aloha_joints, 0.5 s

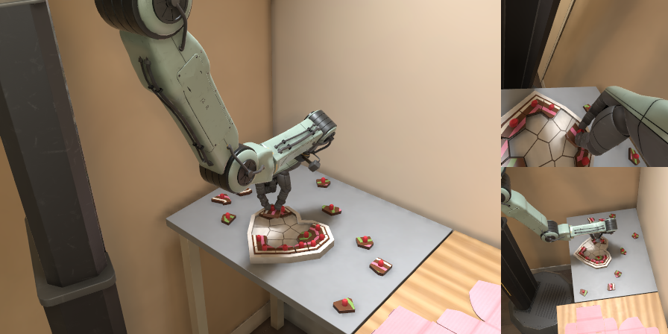R joints -24 17 70 32 -108 -120, 418 253 881, 0 0 -100, -86 51 0, 1, tips 20 41 149, 22 68 151, 8 54 76, -13 52 68. Torso joints 823. Camera -115 -803 1719, 35 78 -52, 90 -43 -4
[-0.427, 0.305, 1.230, 0.550, -1.887, -2.095, 0.01, 0.020, 0.041, 0.149, 0.022, 0.068, 0.151, 0.008, 0.054, 0.076, -0.013, 0.052, 0.068, 0.823]

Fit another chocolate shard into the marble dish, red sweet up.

[-0.527, 0.334, 1.150, 0.481, -1.936, -2.277, 0.00, 0.022, 0.049, 0.146, 0.023, 0.060, 0.148, 0.008, 0.054, 0.076, -0.013, 0.052, 0.068, 0.823]
